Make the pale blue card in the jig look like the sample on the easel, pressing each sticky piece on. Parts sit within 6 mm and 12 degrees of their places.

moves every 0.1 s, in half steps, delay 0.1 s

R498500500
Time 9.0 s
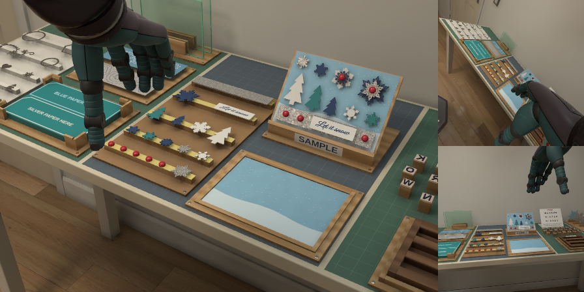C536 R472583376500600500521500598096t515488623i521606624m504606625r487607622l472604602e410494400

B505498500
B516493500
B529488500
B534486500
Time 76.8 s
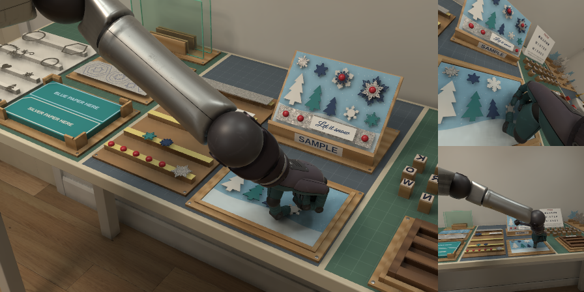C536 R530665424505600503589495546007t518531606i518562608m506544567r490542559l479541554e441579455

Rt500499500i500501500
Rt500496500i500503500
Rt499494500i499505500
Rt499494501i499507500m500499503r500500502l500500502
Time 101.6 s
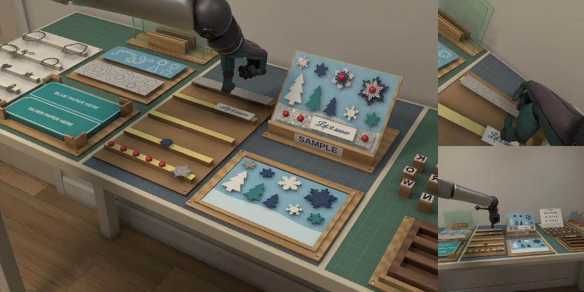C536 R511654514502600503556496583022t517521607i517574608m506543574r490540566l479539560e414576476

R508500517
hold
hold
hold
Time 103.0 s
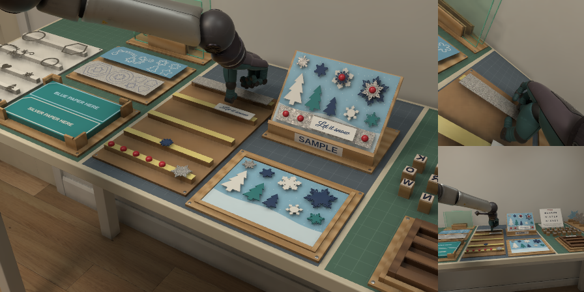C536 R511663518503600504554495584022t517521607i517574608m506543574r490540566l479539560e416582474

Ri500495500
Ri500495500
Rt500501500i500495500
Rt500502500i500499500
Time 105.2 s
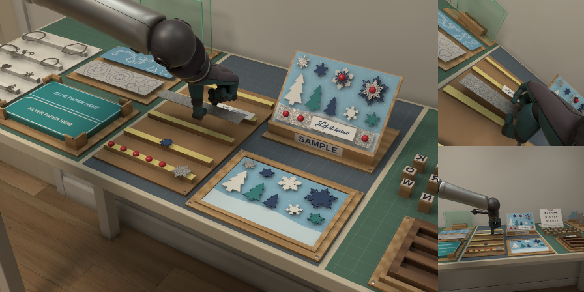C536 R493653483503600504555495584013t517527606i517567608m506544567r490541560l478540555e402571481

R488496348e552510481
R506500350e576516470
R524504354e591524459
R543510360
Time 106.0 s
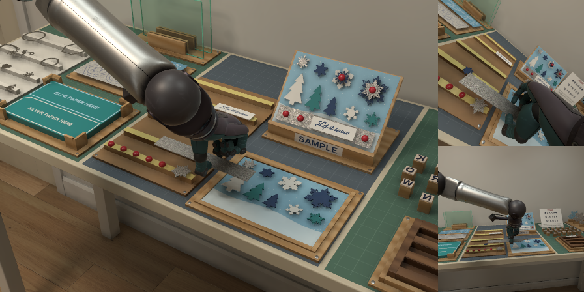C536 R498654441502600504555495584013t517527606i517567608m506544567r490541560l478540555e424576470

R602528396
R594526411
R582522430
R553514453
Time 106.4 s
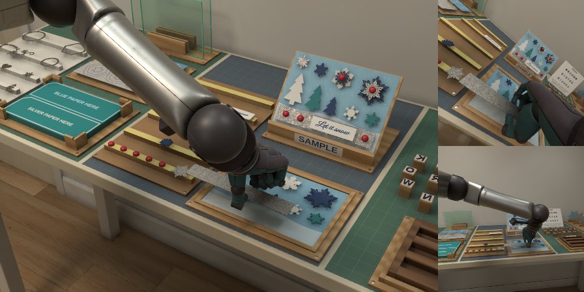C536 R515659423502600504554496584013t517527606i517567608m506544567r490541560l478540555e443582452

R529506475
hold
hold
hold
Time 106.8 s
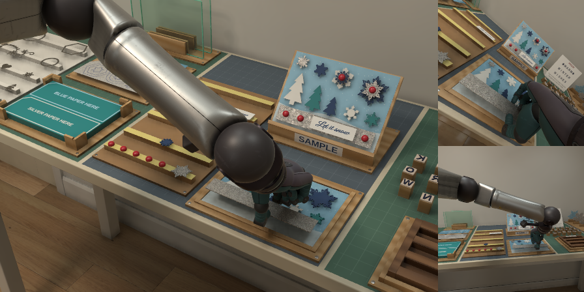C536 R520660419502600504554496584013t517527606i517567608m506544567r490541560l478540555e446583449

hold
R500514500
R500528500498500500500e498524496
R500536502491500505500
R500532502485500510500
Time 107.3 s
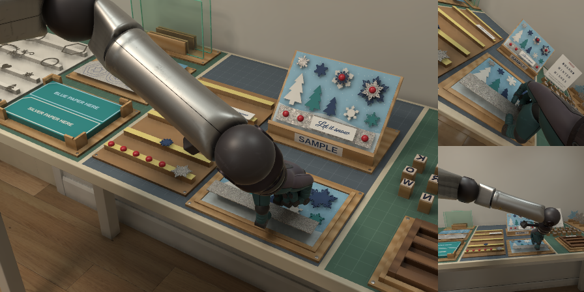C536 R520662419502600504555496584013t517527606i517567608m506544567r490541560l478540555e446584448

R500520502485500508500
R498510500489500507500t500502499i500496499
Rt500501500i500499500
R496504496t500499500i500501501
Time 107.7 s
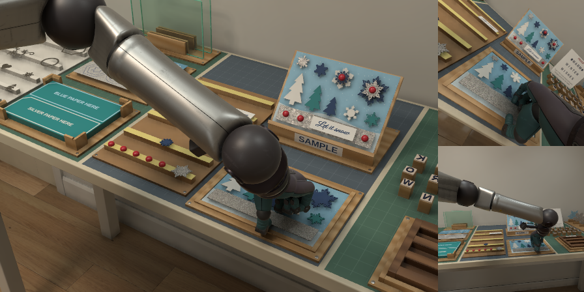C536 R520665419498600497554504584013t517526606i517566607m506544567r490541560l478540555e445587449

Rt500498500i500503501
R496504496500500498500t500499500i500501501
R496500496509500493500t499497500i499504500
R496496498517500488500i499504501
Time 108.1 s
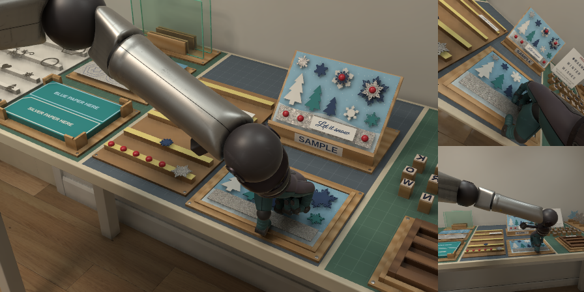C536 R520666419498600496554504584015t517525606i518567607m506544567r490541560l478540555e445587449

R494494495530500481500t499497501
R495490493537500476500t500500501i500501500m500500507r500499506l501499505
R493492491532500479500t501502500i501497499m500500506l501499504
R493496489t501504499i501494498m500500501r500500501l500500501e512506481
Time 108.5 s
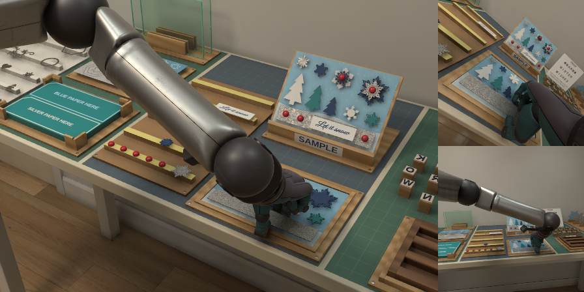C536 R520665419507599510554488583017t516525606i517571608m506543571r490540563l479539557e447585446

R493498489t501504499i501494498m500500497r500500497l500500497e505506490
R491500491502500498500t501505499i501495498m500500497l501500497
R495502493491502505500i500496499m500500497r500500497l501501498
R496504498481500512500t500501501i500499501m500500497r500500497l501501498
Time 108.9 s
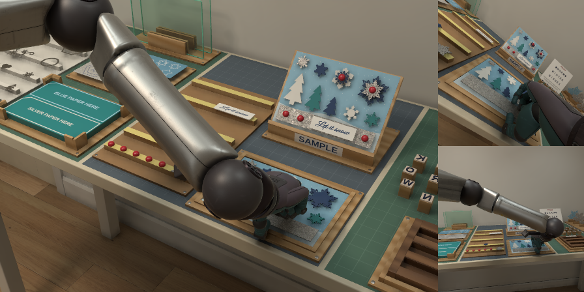C536 R520665418511598516553481582008t518530605i518564605m506543569r490540562l479539556e448586445

R498504498476500516500t500502500i500498500m500500497l500500498
R498502498476500516500t499494502i499505502m500500506r500500505l500499504
R496502498478500514500t499493503m500500506l500499505
R496500496481500512500t499492502m500500506r500501504
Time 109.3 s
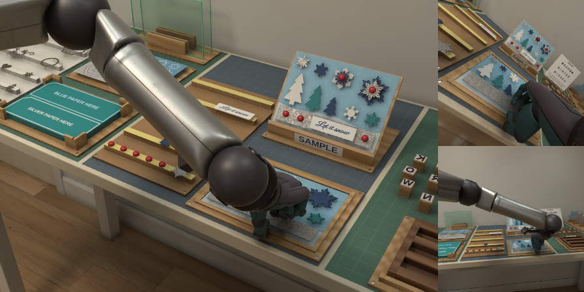C536 R519665418503600505554494584009t517529605i518564606m506543570r490540563l479539557e446586447

R496500498485500508500i499504502r500500502l500500502
R498502498i499504502
Rt500502500i499504503r500500501
hold
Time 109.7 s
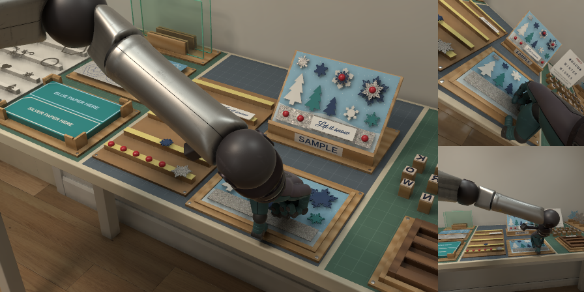C536 R519665417499600498555502584016t517524607i518566606m506543574r490540566l478539559e445586448

Ri499504503
hold
R498502498i499505503
R498490500
R496474502500502500500t500498499i498508503e495492510
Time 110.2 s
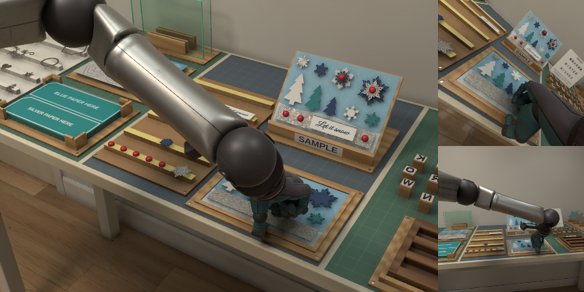C536 R519664417499600497554503584014t517526607i517567607m506543574r490540566l478539560e445585448

R484456516500506500500e481480530
R466442535502512498500t500498500i499503500e462468554
R443438560502520498500i501498498e435460582
R425442583504526496500i501496498e409454601
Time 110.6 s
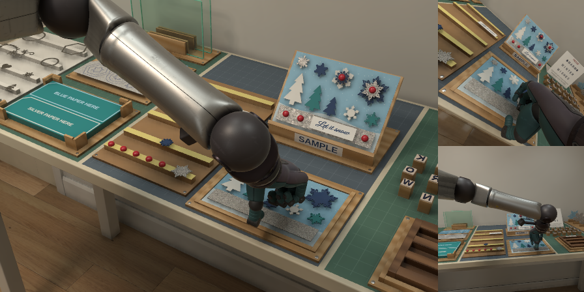C536 R517659420499600498557503582019t517524606i516574609m506543574r490540566l478539560e443583452

R411454597504530496500e386456609
R404464606504532496500e370454607
R400474610504532496500e357460599
R398482612502532498500
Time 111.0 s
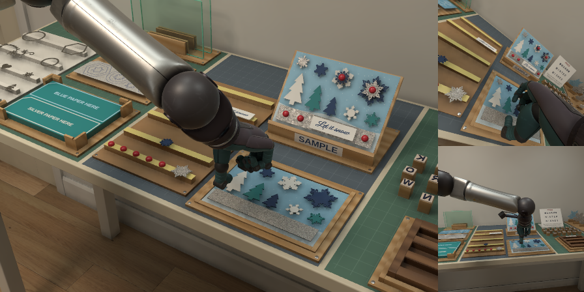C536 R503651437501600500571499571018t517524607i517570608m506543574r490540566l478539560e423575471

R398490612502532496500
R398498612502532496500
R398506612504532496500
R400512608504532496500e333468537
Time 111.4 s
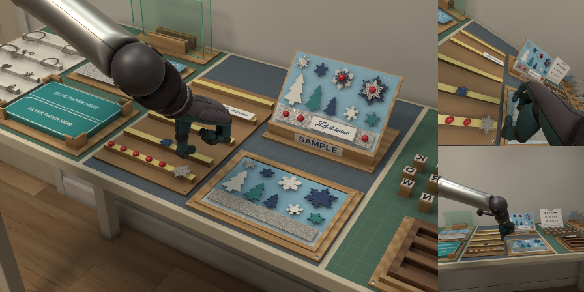C536 R488651454503600501582497558018t517524607i517570608m506543574r490540566l478539560e399569482

R409518597504528498500e353478523
R425520581502524498500e380484511
R448516555
R471510531
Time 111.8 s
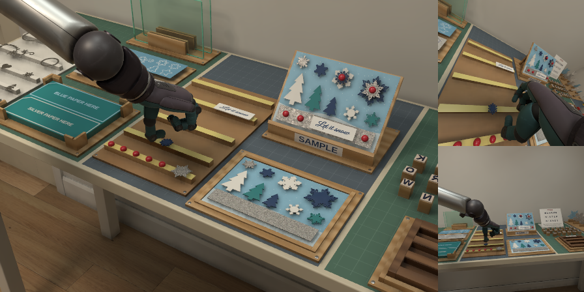C536 R475653468504600502589495546018t517524607i517570608m506543574r490540566l478539560e379566485

R487506513500504500500
hold
hold
hold
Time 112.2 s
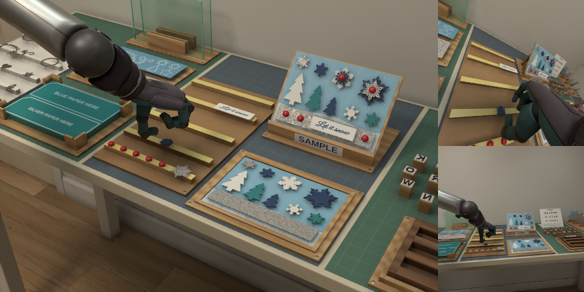C536 R474654470504600502589495545018t517524607i517570608m506543574r490540566l478539560e376565485

hold
hold
hold
R502500498
hold
hold
R502500496
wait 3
R498524504
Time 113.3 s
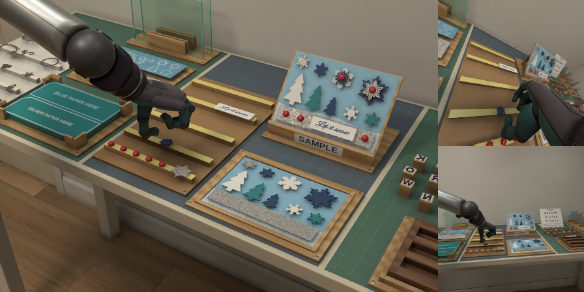C536 R474654469504600502589495545018t517524607i517570608m506543574r490540566l478539560e377566485

R495546508
R495556510
R497546506
R498528502
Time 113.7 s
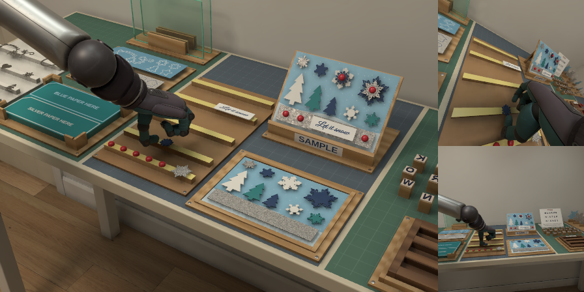C536 R474660470504600502589495545018t517524607i517570608m506543574r490540566l478539560e377569485

hold
R500506498
Rt500504500i500495500
R500500498
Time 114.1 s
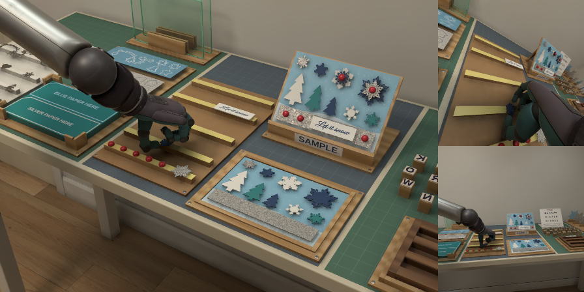C536 R474663471504600502589495545016t517524607i517569608m506543574r490540566l478539560e377572485

Ri501495500
Rt501502500i501495500
Rt501502500i501495500
Rt501503500i499500500
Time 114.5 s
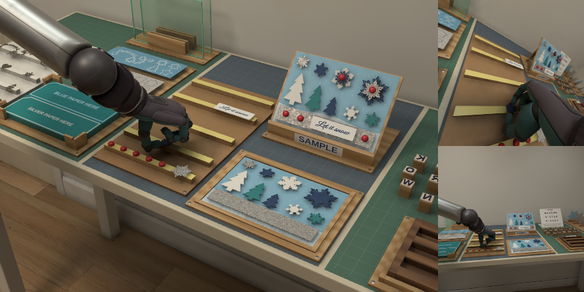C536 R474663471504600502589495545010t517528607i518564608m506543574r490540566l478539560e377572485

Rt500500499i500498499
Rt500502498i501496498m500500498r500500498l501500498
Rm500500497r500500497
R500496498t500503499i501495498m500500497r500500497l501500497
R500488498m500500497r500500497
R500478498m500500497l500500498
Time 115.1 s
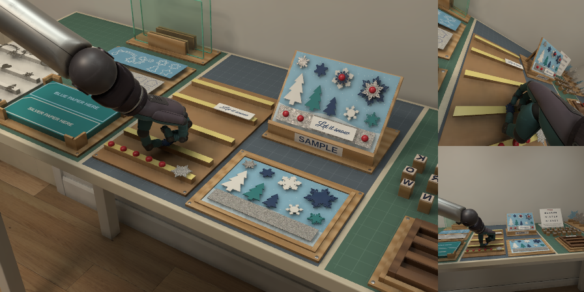C536 R473663471504600502589495545008t518529606i518563608m506543571r490540563l479539557e377572485

R504466496r500501498l500501498
R519458488
R543456476m500501499r500501499
R572458461
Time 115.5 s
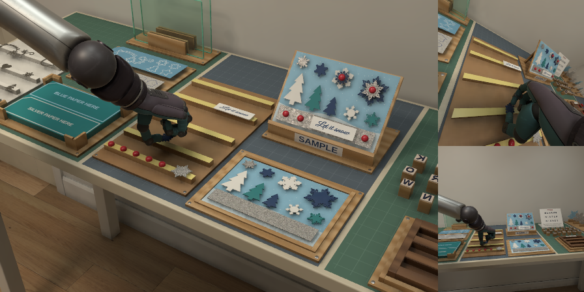C536 R475658470504600502589495545008t518530607i518563608m506543568r490541561l479540555e378568485

R596464448
R613472440
R620480434
R624488433
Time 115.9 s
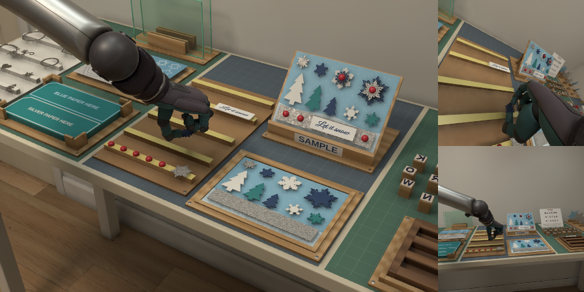C536 R486653464504600502589495545008t518530607i518563608m506544568r490541560l479540555e390567484

R624496433
R624504433
R622510434e616532448
R622518434e611540441
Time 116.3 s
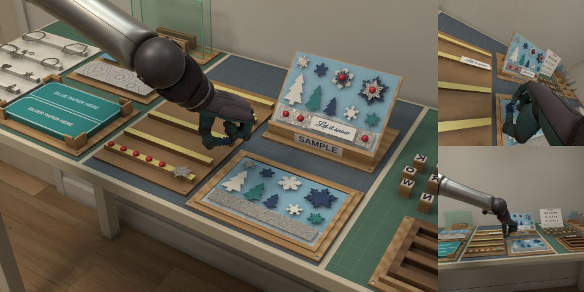C536 R505652455504600502589495545008t518530607i518563608m506544568r490541560l479540555e409569478

R617524436
R603530443500500498500
R583534453
R554526469
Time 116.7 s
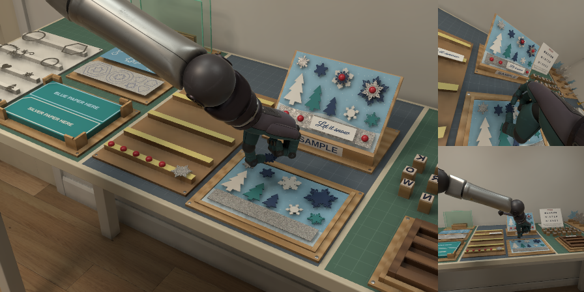C536 R525656444504600502589496545008t518530607i518563608m506544568r490541560l479540555e429575467

hold
hold
hold
hold
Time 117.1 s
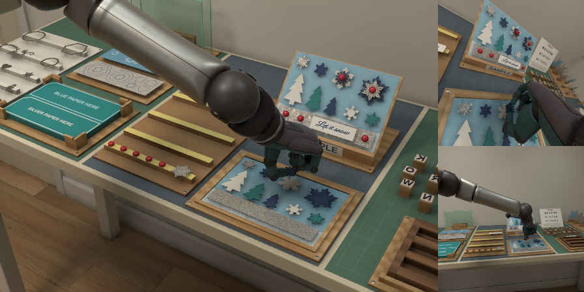C536 R530659442504600502589495545008t518530607i518563608m506544568r490541560l479540555e432577464

hold
R498498498
hold
R496496498
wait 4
R498514500500498500500
R498528500500496500500
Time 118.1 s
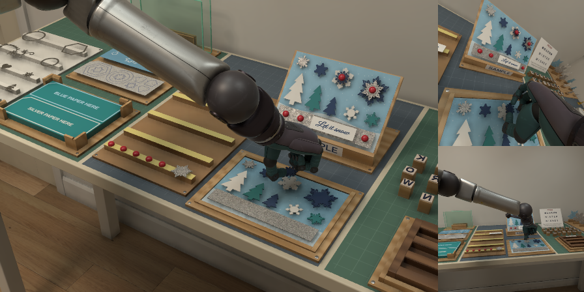C536 R530659441505600502589495545008t518530607i518563608m506544568r490541560l479540555e432577464

R498536500
R498532498
Re502518496
Ri500497499
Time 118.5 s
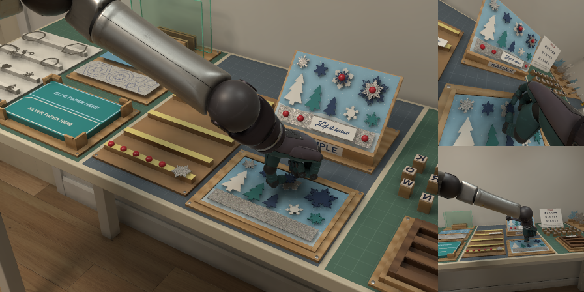C536 R530663442504600502589495546008t518530607i518563608m506544568r490541560l479540555e433579463

Rt500501500i500499500
R498502500t500499500i500501500
Rt500496501i500503500
Rt500494501i500505500
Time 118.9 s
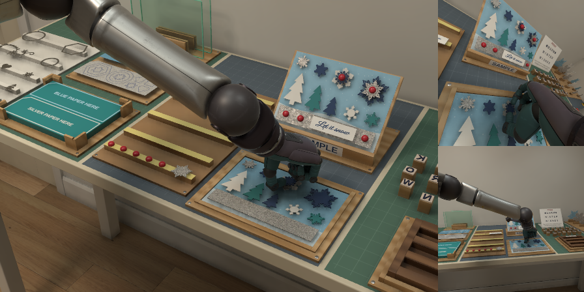C536 R530664442505600502589495546009t517530606i518563608m506544568r490541560l479540555e433581463

hold
Rt500497500
hold
R498496498
R498486498500500502500
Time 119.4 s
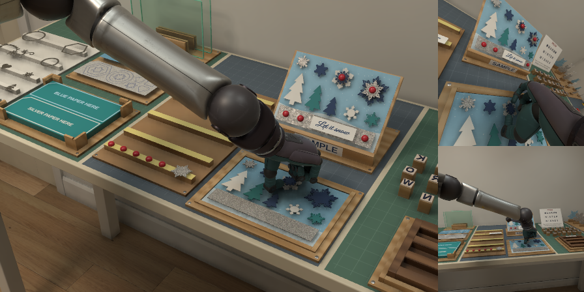C536 R530665442505600502589495546016t517525606i518568608m506544568r490541560l479540555e433581463

R496474498497500506500t499498501
R479472488495500512500t499500501i499501500m500500502r500500501l500500501
R464480480493500513500m500500504r500500502l500499502
R462496478493500511500t500501500m500499505r500500503l500499503
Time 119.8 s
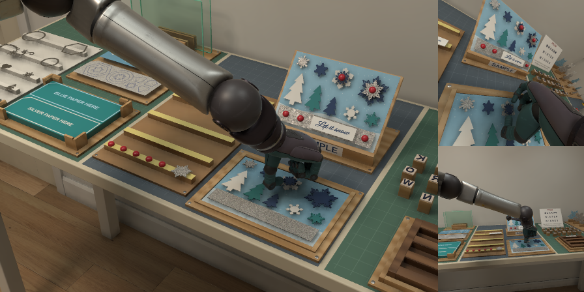C536 R529662441501600501589499546017t517524607i517569608m506544569r490541561l479540555e433578464

R473506485
R487514493t500500499m500500502r500500502l500500502
R494518497r500500502l500500502e500516498
R498514498m500500501e500514498
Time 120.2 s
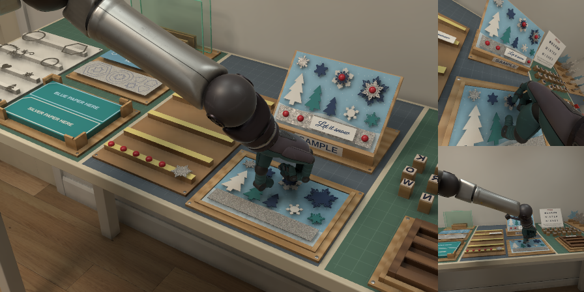C536 R525663439497600498589503546017t517524606i517569608m506543573r490541564l478539558e432578464

R498508498r500499501e500514498
hold
hold
hold
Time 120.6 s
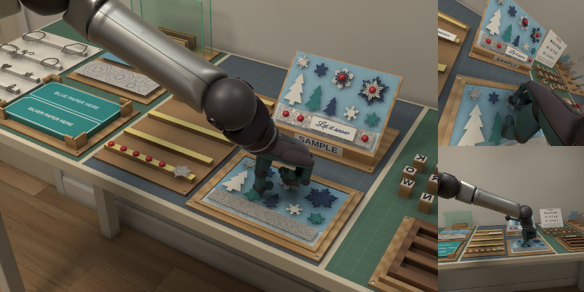C536 R525664439498600498589503546016t517524606i517568607m506543574r490540566l478539559e432579464

Ri499502501
R496502498i499502502
R496488498
R494472499t500496500i499506502
R480454502502500500500i499507501
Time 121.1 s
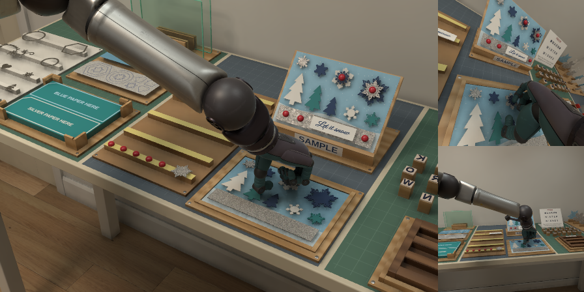C536 R524663439497600498589503546017t517524606i517570608m506543574r490540566l478539559e432579464

R461440506502500498500i500503500
R426436510502500496500i500500499e439456548
R398442515503502494500i500498499e417456560
R375454521503502494500e399464564
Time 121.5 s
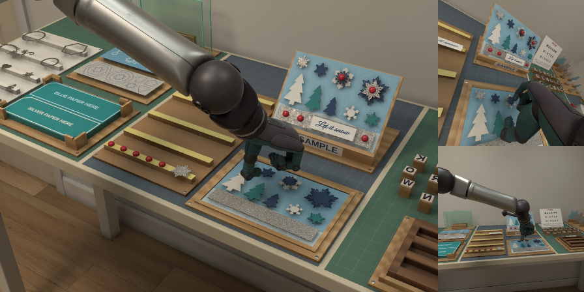C536 R517654440499600499589501546023t517521606i516574608m506543574r490540566l478539559e425572470

R363470522503502494500e389474563
R359486523503502494500
R359502521
R375516519502502496500
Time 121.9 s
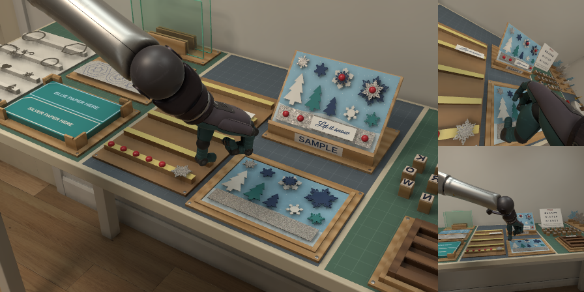C536 R499651444502600501589498545022t517520606i516573607m506543574r490540566l478539559e412569477

R396522515502500496500
R431520509502500498500
R459514504
hold
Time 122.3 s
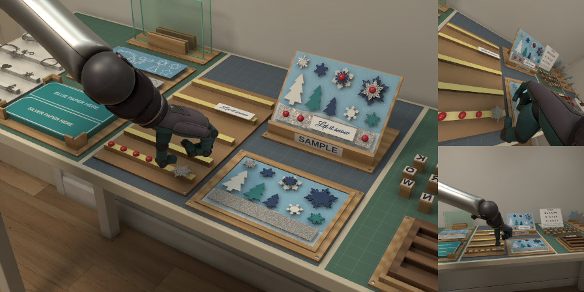C536 R484653446504600502589495545022t517520606i516573607m506543574r490540566l478539559e398569482

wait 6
R500500500
hold
hold
hold
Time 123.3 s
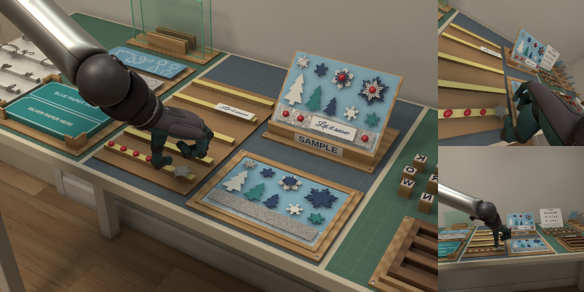C536 R482654447504600502589496545022t517520606i516573607m506543574r490540566l478539559e396570483

R498524504
R495546508
R495556508
R495548506
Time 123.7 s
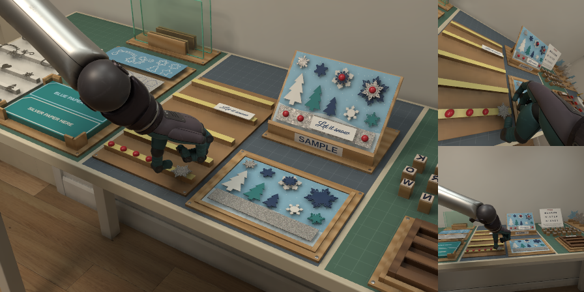C536 R482659448504600502589496545022t517520606i516573607m506543574r490540566l478539559e396573483

R498530502
hold
hold
Rt500505500i500495500
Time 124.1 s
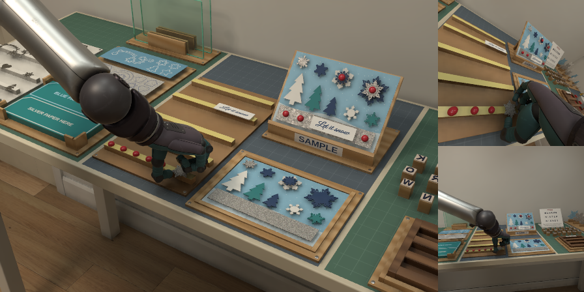C536 R482663448504600502589496545022t517520606i516573607m506543574r490540566l478539559e396575483

hold
Ri500495500
Rt500502500i500495500
Rt500497500i501495500
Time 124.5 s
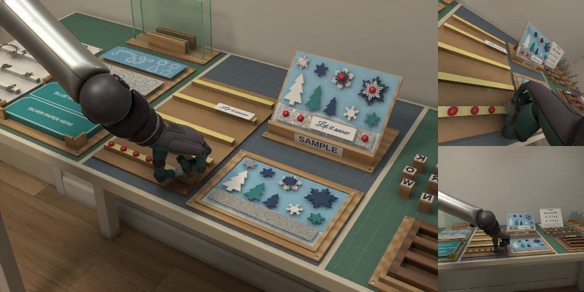C536 R482663448504600502589496545015t517525606i517567608m506543574r490540566l478539559e396576483

Ri500498500
Rt500501500i500499499
Rt500504499i500497498m500500497r500501498l501500498
Rr500500497
Rt500504499i500496499m500500497l501500497
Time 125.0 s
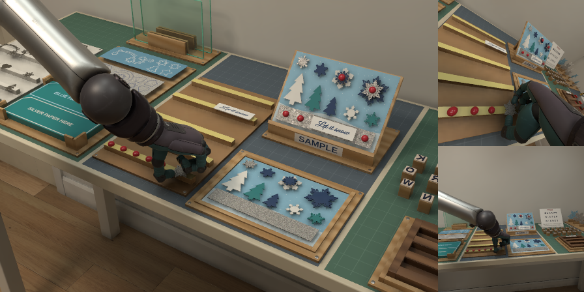C536 R482663448504600502589496545014t517525606i518565607m506543572r490540564l479539558e396575483

Rm500500497r500500497
R500496498i501495499m500500497l500501498
R500490498
R500478498m500501498r499501499l500501499
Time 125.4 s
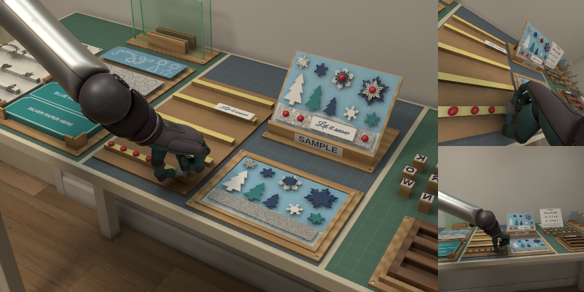C536 R482663448504600502589496545012t517527606i517566608m506543568r491540561l479540555e396575483

R504466496r499501499l500500499
R525456491t500501499i500496498r500501498l500500498
R554452484t500500499i500497498l500500499e541480490
R592456472
